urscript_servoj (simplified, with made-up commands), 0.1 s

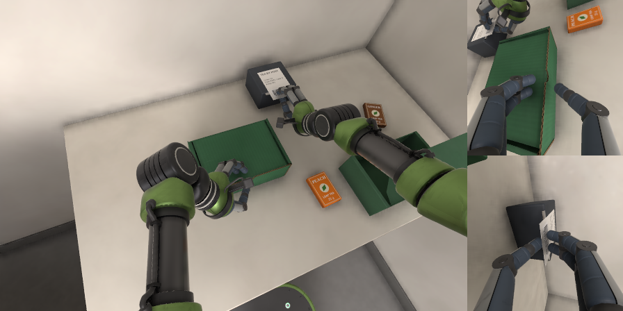R joints 0 19 44 2 -28 -3, 724 -210 77, 96 4 -26, 26 1 97, 5, tips 0 -11 146, 12 11 147, -12 11 147. L joints -10 7 72 35 -94 -13, 499 0 84, 34 -65 -68, -91 -5 -41, 31, tips 0 23 145, 12 -23 146, -12 -27 147. Torso joints 774. Base. Camera 304 125 636, 43 -20 -88, -32 -95 6
right: servoj([-0.0070, 0.3300, 0.7696, 0.0418, -0.4900, -0.0583])
right: rq_move(245)
right: set_thumb([0.000, -0.011, 0.146])
right: set_index([0.012, 0.011, 0.147])
right: set_middle([-0.012, 0.011, 0.147])
left: servoj([-0.1761, 0.1218, 1.2542, 0.6189, -1.6365, -0.2190])
left: rq_move(192)
left: set_thumb([0.000, 0.023, 0.145])
left: set_index([0.012, -0.023, 0.146])
left: set_middle([-0.012, -0.027, 0.147])
set_torso([0.774])
set_base([0.000, 0.000, 0.0000])

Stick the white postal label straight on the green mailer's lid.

right: servoj([-0.0069, 0.3308, 0.7688, 0.0418, -0.4903, -0.0584])
right: rq_move(255)
right: set_thumb([0.000, -0.006, 0.146])
right: set_index([0.012, 0.005, 0.147])
right: set_middle([-0.012, 0.005, 0.147])
left: servoj([-0.1764, 0.1270, 1.2402, 0.6197, -1.6372, -0.2174])
left: rq_move(198)
left: set_thumb([0.000, 0.022, 0.145])
left: set_middle([-0.012, -0.020, 0.146])
set_base([0.000, 0.000, 0.0002])
